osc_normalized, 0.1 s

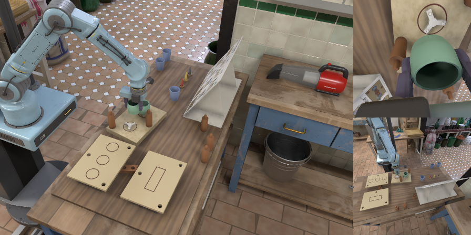R 547 175 156, 1 0 -100, -99 -10 0, 53. Base. Camera 1037 -729 1049, -25 69 -68, 93 37 4

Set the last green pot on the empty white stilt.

[-0.024, -0.028, -0.098, 0.000, 0.000, 0.000, -0.24, 0.000, 0.000, 0.000]
